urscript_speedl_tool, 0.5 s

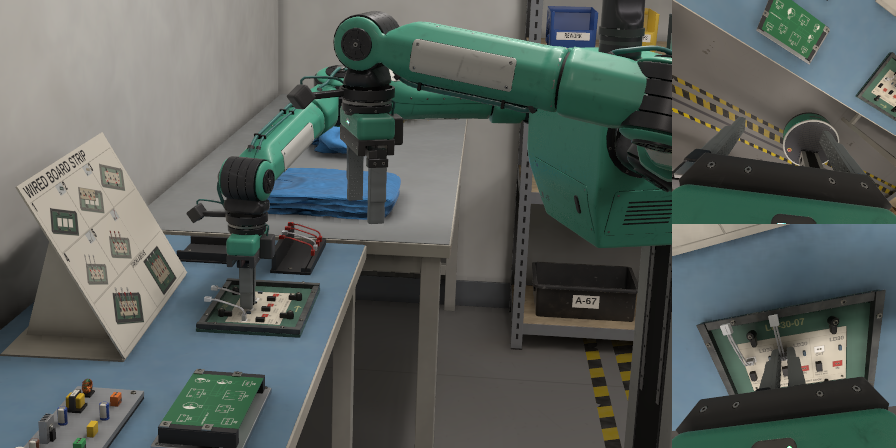R -140 631 1784, 0 100 0, 12 0 99, 10. L 43 363 1412, 0 100 0, -20 0 98, 110. Base. Camera 653, 0 27 96, 100 -1 0

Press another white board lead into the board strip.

speedl(in_tool([0.000, 0.003, 0.009, 0.00, 0.00, 0.00]), a=5) # right
rq_move(255) # right
speedl(in_tool([0.000, -0.001, 0.000, 0.00, 0.00, 0.00]), a=5) # left
rq_move(0) # left
set_base([0.000, 0.000, 0.000])
